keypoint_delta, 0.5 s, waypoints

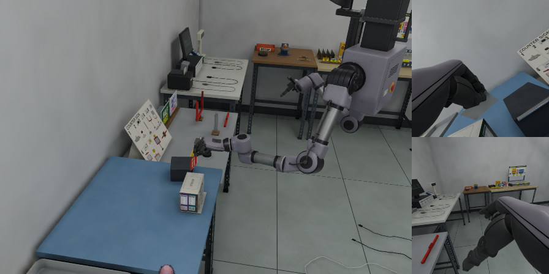R 508 765 2076, -48 71 52, 54 -23 81, 96, tips 15 -12 123, 26 105 124, 5 106 125, -16 106 122, -40 102 103. L -12 869 1476, -66 75 3, 75 66 -5, 0, tips 15 -43 124, 21 -52 126, 5 -51 125, -12 -43 56, -28 -40 51. Base. Camera 1865, 1 47 88, 100 -3 0

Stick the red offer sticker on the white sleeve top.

R500500500500500501500500500r500500500 L475493392518512507515515509t506465480i498525487m500516490r500500499l500500499 B500500500
